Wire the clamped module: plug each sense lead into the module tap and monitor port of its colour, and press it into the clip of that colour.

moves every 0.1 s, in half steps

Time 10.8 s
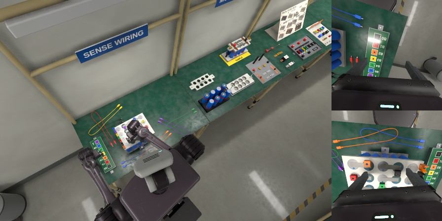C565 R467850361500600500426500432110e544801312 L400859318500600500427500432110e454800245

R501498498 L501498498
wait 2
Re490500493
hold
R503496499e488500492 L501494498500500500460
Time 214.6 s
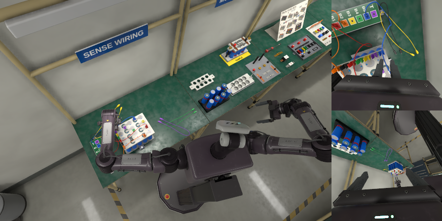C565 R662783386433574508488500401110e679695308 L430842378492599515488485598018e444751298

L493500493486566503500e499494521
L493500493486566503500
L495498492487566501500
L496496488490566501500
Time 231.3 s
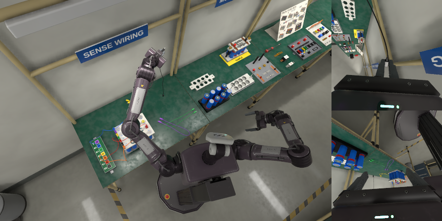C565 R662823387433574508489500401110e679735308 L507735460534542584419467549011e469748342

hold
hold
hold
hold
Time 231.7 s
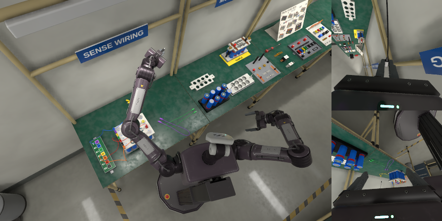C565 R662823387433574508489500401110e679735308 L506735460534542584419467549011e469748342

hold
hold
hold
hold
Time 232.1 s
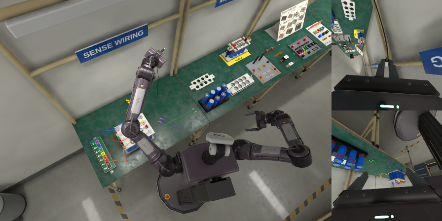C565 R662823387433574508489500401110e679735308 L506735460534542584419467549011e469748342

hold
hold
hold
hold
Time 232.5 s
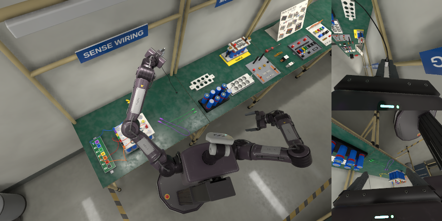C565 R662823387433574508489500401110e679735308 L506735460534542584419467549011e469748342

hold
hold
hold
hold
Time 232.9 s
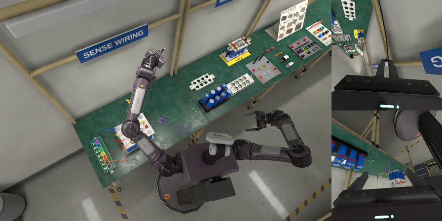C565 R662823387433574508489500401110e679735308 L506735460534542584419467549011e469748342

hold
hold
hold
hold
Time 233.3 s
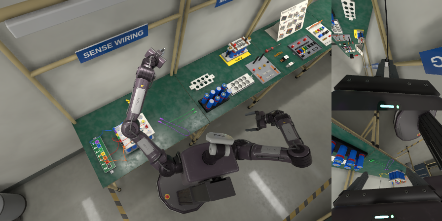C565 R662823387433574508489500401110e679735308 L506735460534542584419467549011e469748342

hold
hold
hold
hold
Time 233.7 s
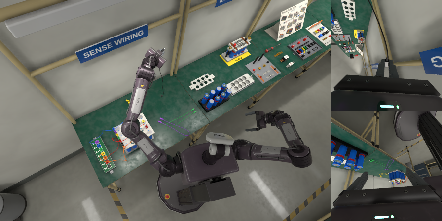C565 R662823387433574508489500401110e679735308 L506735460534542584419467549011e469748342

hold
hold
hold
hold
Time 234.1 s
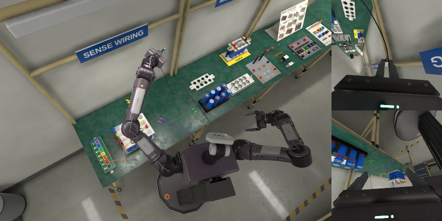C565 R662823387433574508489500401110e679735308 L506735460534542584419467549011e469748342

hold
hold
hold
hold
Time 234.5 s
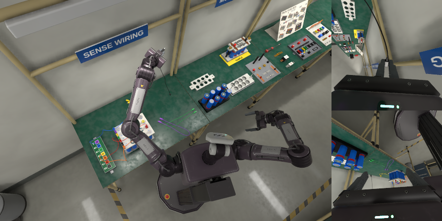C565 R662823387433574508489500401110e679735308 L506735460534542584419467549011e469748342

hold
hold
hold
hold
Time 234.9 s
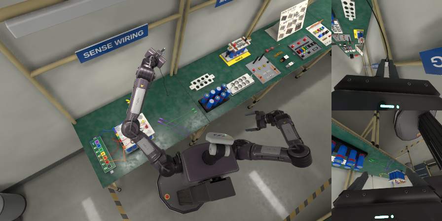C565 R662823387433574508489500401110e679735308 L506735460534542584419467549011e469748342

hold
hold
hold
hold
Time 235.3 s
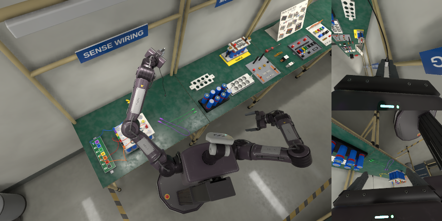C565 R662823387433574508489500401110e679735308 L506735460534542584419467549011e469748342

hold
hold
hold
hold
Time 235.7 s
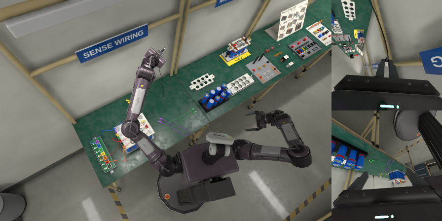C565 R662823387433574508489500401110e679735308 L506735460534542584419467549011e469748342

hold
hold
hold
hold
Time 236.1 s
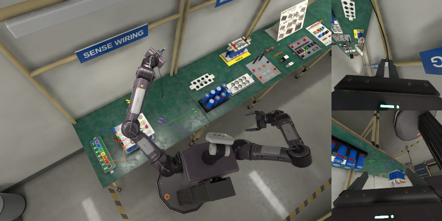C565 R662823387433574508489500401110e679735308 L506735460534542584419467549011e469748342

hold
hold
hold
hold
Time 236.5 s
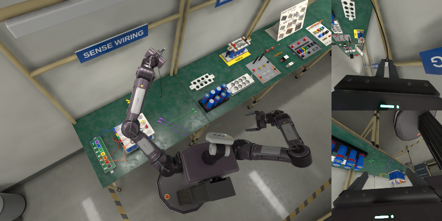C565 R662823387433574508489500401110e679735308 L506735460534542584419467549011e469748342

hold
hold
hold
hold
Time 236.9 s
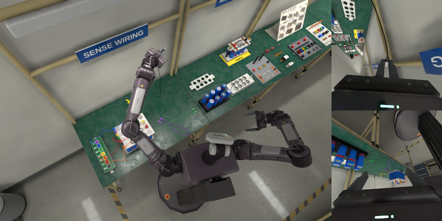C565 R662823387433574508489500401110e679735308 L506735460534542584419467549011e469748342

hold
hold
hold
hold
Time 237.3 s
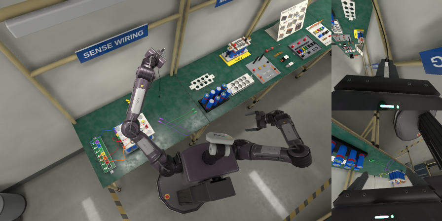C565 R662823387433574508489500401110e679735308 L506735460534542584419467549011e469748342

hold
hold
L524498477499502497500
L554498457496506495500
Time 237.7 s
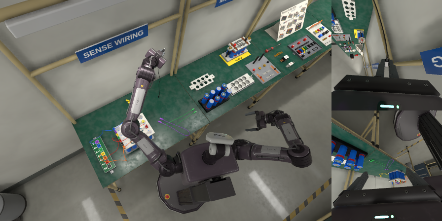C565 R662823387433574508489500401110e679735308 L507735460534542584419468550011e468749341

L581498438494508494500
L602498423492512490500
L611500417492512490500e495498492
L611500417491512492500e502492497
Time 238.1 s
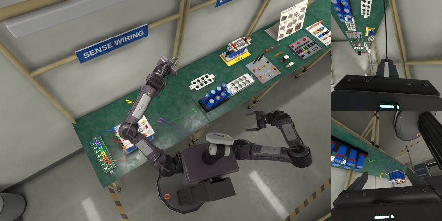C565 R662823387433574508489500401110e679735308 L529735444543544579422476557011e466749339

L611500417489512491500e508492503
L611500417490514489500e512492508
L611500417492514490500e517492511
L612498415492512490500e522488514
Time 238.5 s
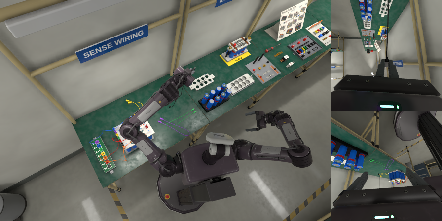C565 R662823387433574508489500401110e679735309 L554736426554546571426485565011e469747340

L612498415492512490500e527484517
L610498414492512490500e533482519
L609498416492514490500e539482521
L609498416490514489500e545480522
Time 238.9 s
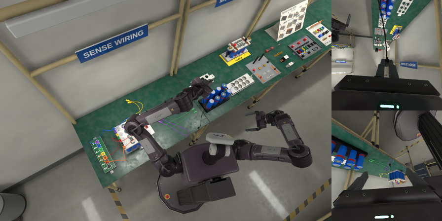C565 R662823387433574508489500401110e679735308 L579735408563546563431495572011e476743344

L609498416490512489500e550476523
L608498417492512490500e555476521
L600498422494512491500e556478520
L591498430494510491500e554480516
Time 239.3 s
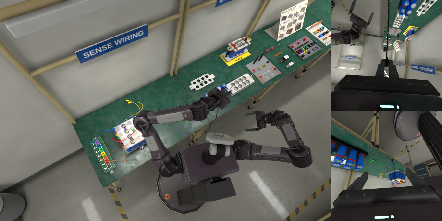C565 R662823387433574508489500401110e679735308 L603735391571545554438504578011e487738348

L568498446494508494500
L544498462496506495500
L520498480
hold
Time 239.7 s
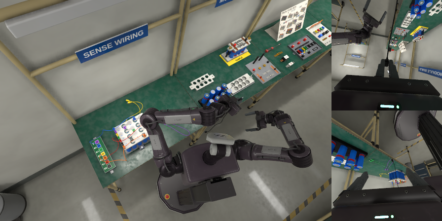C565 R662823387433574508489500401110e679734308 L614735383575544550441509580011e494735350

hold
hold
hold
B500501504
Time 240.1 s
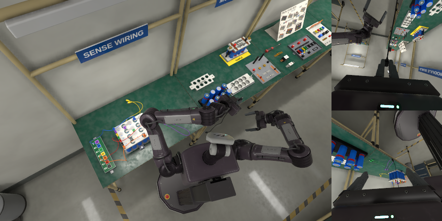C565 R662823387433574508489500401110e679734308 L614735383575544550441509580011e494735350

B500505513
B500510525
B500514537
B500518548
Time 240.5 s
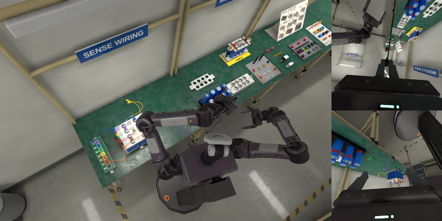C565 R655823390433574504494500400110e674734314 L608735384572544554437509577011e487735343

B499522557
B499526565
B499527571
B499528574
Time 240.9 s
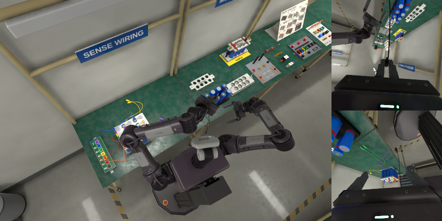C565 R622823401434574490515500401110e659734330 L577735385559544567422509562011e469735321

B498529575
B499529575
B499527572
B499525567
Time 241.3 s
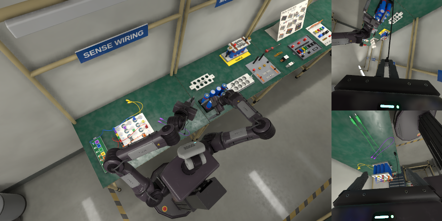C565 R585823404438574475537500407110e637734343 L545735378543544579410509543011e455735293

B499523560
B499520551
B500516541
B500511530
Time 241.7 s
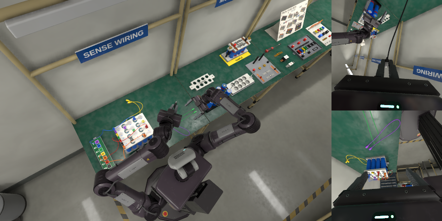C565 R560823401442574466551500414110e621734350 L524735369530544585405509528011e449735271

B500506518
hold
hold
hold
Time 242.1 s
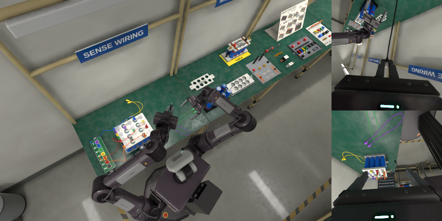C565 R555823401443574464554500416110e617734351 L520735367527544586404509525011e448735266

hold
hold
hold
hold
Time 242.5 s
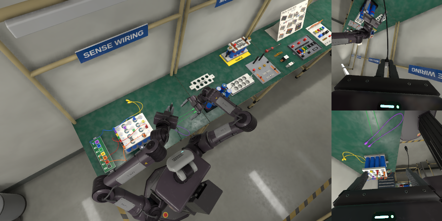C565 R555823401443574464554500416110e618734351 L520735367527544586404509525011e448735266

hold
hold
hold
hold
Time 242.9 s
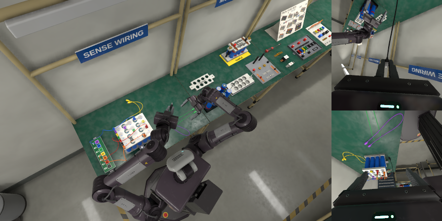C565 R555823401443574464554500416110e618734351 L520735367527544586404509525011e448735266

L499498494
hold
hold
hold
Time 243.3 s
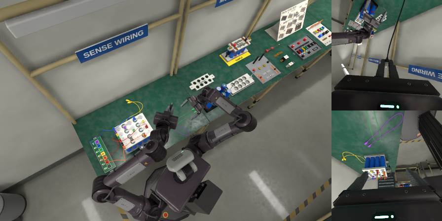C565 R555823401443574464554500416110e618734351 L520735367527544586404509525011e448735266

hold
hold
L499498494
L492494487497504491500
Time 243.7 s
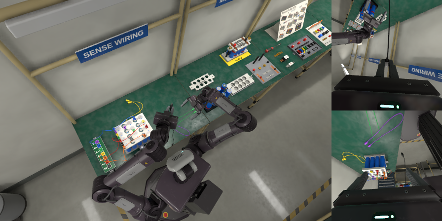C565 R555823401443574464554500416110e618734351 L520735367527544586404509525011e448735266

L484488477494508480500
L471482467490512467500
L464488460488514464500
L474534471495508482500
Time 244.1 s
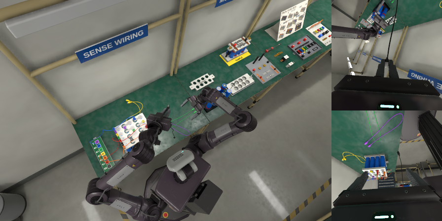C565 R555823401443574464554500416110e618734351 L515733361543542580410531531011e439745263

L490588489503498507500
L510618507509490527500e488518500
L511620512512488536500e501502506
L482600488510496521500e475536477
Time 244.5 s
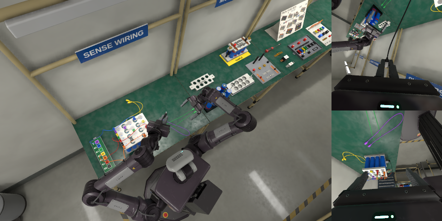C565 R555823401443574464554500416110e618734351 L514752362535543583406520529011e435750263

L440580456508506498500
L411568435508512484500
L405564429507516478500
L411560431505516477500e491620349
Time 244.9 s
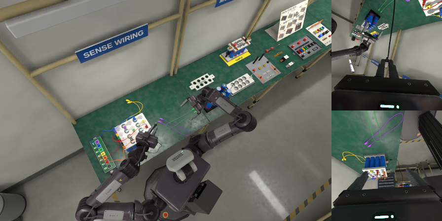C565 R554823400444574464554500416110e618734351 L498772351541535584409521536011e424775240

L416560434505516477500
L416560434507518478500
L410560432507518478500
L406562432507516478500
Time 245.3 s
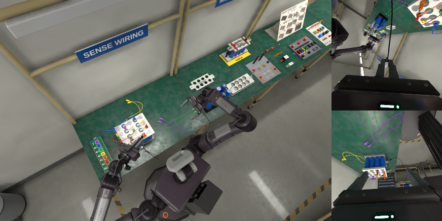C565 R555823400443574464554500416110e618735351 L479785337557523579419534548011e432792208

L406562432505516477500
L408560433505516477500
L408560433505516477500
L407560430507516478500
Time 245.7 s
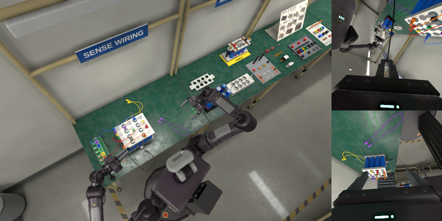C565 R555823400443574464554500416110e618735351 L461797324567511573430543557011e442792194

L411558435508516484500
L440544456516510508500
L470530480528504535500
L485522490536500552500
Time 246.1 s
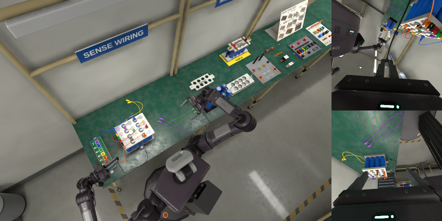C565 R555823400444574464554500416110e618735351 L445809312574504568435532569011e442793194

L487522491539498558500
L484524492540496559500
L482524491540498559500
L482524488540498559500
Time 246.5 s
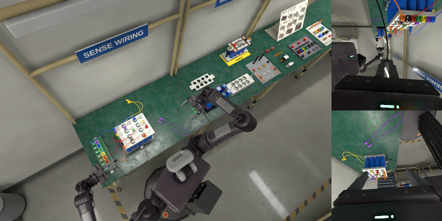C565 R555823400443574464554500416110e618735351 L441815310568514572431480570011e443791192

L483524489540498559500
L483524489539500561500
L483522489536504562500
L483522489534506562500
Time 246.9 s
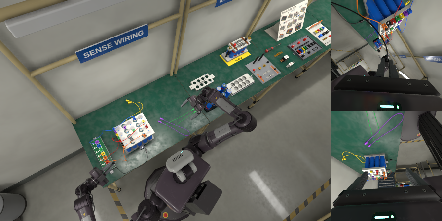C565 R555823400443574464554500416110e618735351 L438819308561521577447439559011e446789190

L483524489533508564500
L483524489531508566500
L483524489531508566500
L483522489530508564500
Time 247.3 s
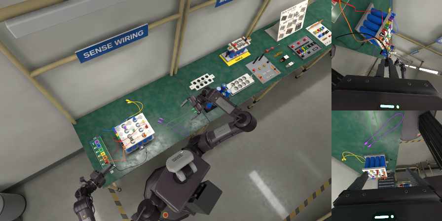C565 R555823400443574464554500416110e618735351 L433826306552530580494408539011e448788188

L482522488530508564500
L482522488530510564500
L483522489530510564500
L483524489524512566500
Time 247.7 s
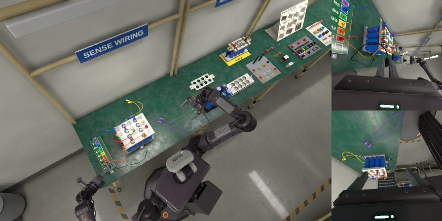C565 R555823400443574464554500416110e618735351 L429831304541535584541411517011e451786185

L482524488521514566500
L482522488520514568500
L482522488518514569500e508502491
L482522488518514569500
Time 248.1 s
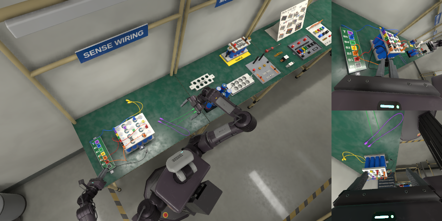C565 R555823400443574464554500416110e618735351 L425835302532540586577436501011e454785183

L482520491519516567500
L486530489516514563500
L485540490515512557500
L488574492512510544500
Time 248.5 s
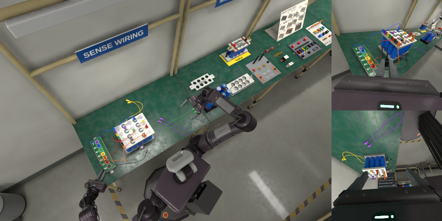C565 R555823400443574464554500416110e618735351 L421843299520542589598486484011e455784182

L493606496508506529500
L497616498505502515500
L499608497
L501582498
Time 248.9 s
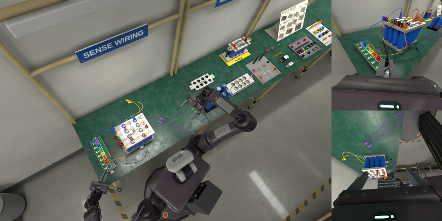C565 R555823400443574464554500416110e618735351 L420864299517540590598500481011e448791187

L502556497
L502528497
hold
hold
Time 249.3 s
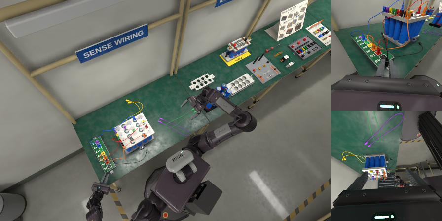C565 R555823400443574464554500416110e618734351 L420874299517541590598500481011e446794190

hold
hold
L502498501
L501496503
L501496503
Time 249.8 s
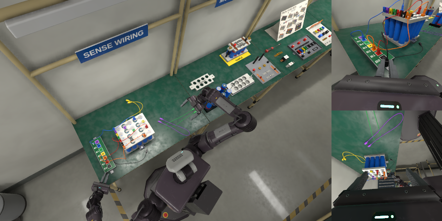C565 R555823400443574464554500416110e618735351 L419874299517541590598500481011e446794190

hold
hold
L501500520
L500502540
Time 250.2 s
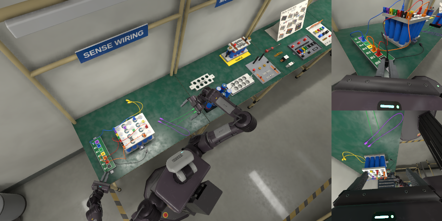C565 R555823400443574464554500416110e618734351 L420874302517541590598500481011e446795191

L499504554
L499504554
L501510543
L501516527
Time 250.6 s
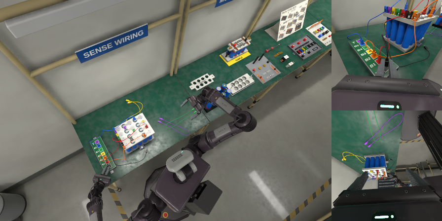C565 R555823401443574464554500416110e618734351 L419876312517541590598500481011e441800197

L503518514
L505518508
L502520504
L502524501
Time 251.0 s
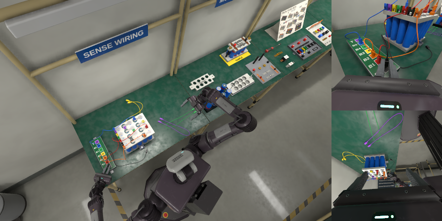C565 R555823400443574464554500416110e618734351 L420879314517540590598500481011e440803199

L500536500497500501500
L501546498
L499546497
hold
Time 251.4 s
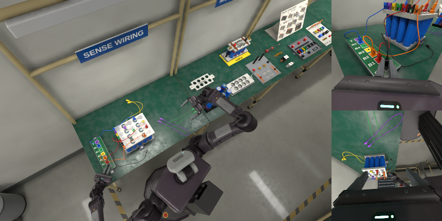C565 R555823400443574464554500416110e618734351 L419881315518537591598501480011e439805201

hold
hold
hold
L501512498
L501498498
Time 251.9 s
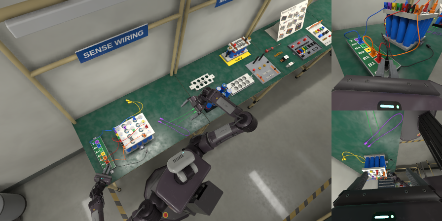C565 R555823400443574464554500416110e618735351 L419881315518538591598501481011e439805200

L503496499
hold
hold
hold
